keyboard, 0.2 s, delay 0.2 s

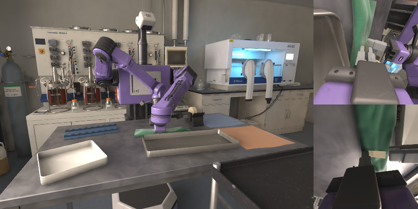R 7 306 888, 1 96 -28, 4 -28 -96, 0. L 10 281 817, -3 54 84, -2 -84 54, 11. Base. Camera 330, 0 20 98, 100 0 0

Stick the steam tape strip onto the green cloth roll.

R> r1 L> d7 r9 s4 k4 z9
